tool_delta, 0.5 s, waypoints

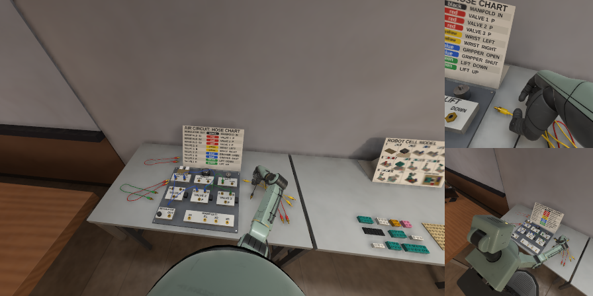R 200 839 581, -38 91 15, 27 -5 96, 10, tips 23 36 129, 23 77 131, 7 52 90, -14 49 80. Base. Head 3 44. Camera 889, 0 70 72, 100 0 0

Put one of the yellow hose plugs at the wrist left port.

R493498516500500500501t500500500i500500500m500500500r500500500 B500500500
